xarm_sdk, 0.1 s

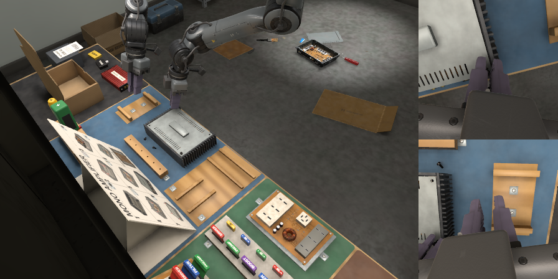R 276 -210 132, 34 7 -94, 20 -98 0, 17. L 189 -104 71, 24 -10 -97, -43 -90 -2, 8. Base. Camera 645 677 868, -40 -53 -75, -74 66 -7
right.set_servo_cartesian([276.3, -209.6, 131.9, 180.0, -20.1, 11.5])
right.set_gripper_position(152)
left.set_servo_cartesian([189.4, -103.8, 71.1, -179.0, -14.7, -25.8])
left.set_gripper_position(74)
base.move(0.0, 0.0, 0.0)

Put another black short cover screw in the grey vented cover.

right.set_servo_cartesian([276.3, -209.5, 131.8, 180.0, -20.1, 11.5])
left.set_servo_cartesian([189.6, -103.8, 65.6, -179.1, -14.8, -25.9])
left.set_gripper_position(47)
